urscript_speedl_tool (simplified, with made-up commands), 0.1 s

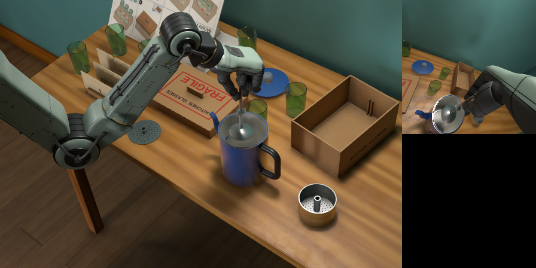R 4 1020 1080, 2 100 1, 94 -2 35, 0, tips 19 44 148, 22 65 151, 8 55 76, -14 52 68. Base. Camera 1295, -6 73 68, 100 9 0

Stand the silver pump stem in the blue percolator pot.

speedl(in_tool([0.005, -0.007, 0.144, -0.08, 0.02, 0.00]), a=5)
rq_move(255)
set_thumb([0.000, 0.000, 0.000])
set_index([0.000, 0.000, 0.000])
set_middle([0.000, 0.000, 0.000])
set_ring([0.000, 0.000, 0.000])
set_base([0.000, 0.000, 0.00])
